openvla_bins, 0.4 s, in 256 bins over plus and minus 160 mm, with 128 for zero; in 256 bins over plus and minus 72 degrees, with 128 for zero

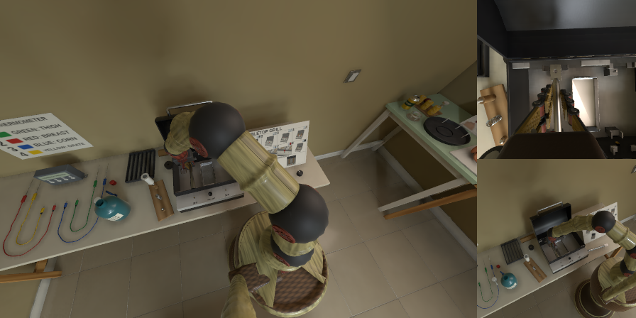R -282 35 924, -6 32 95, 97 -22 13, 17. Base. Camera 952, 0 -53 -85

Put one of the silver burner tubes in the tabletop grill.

128 145 156 128 128 128 0 128 128 128
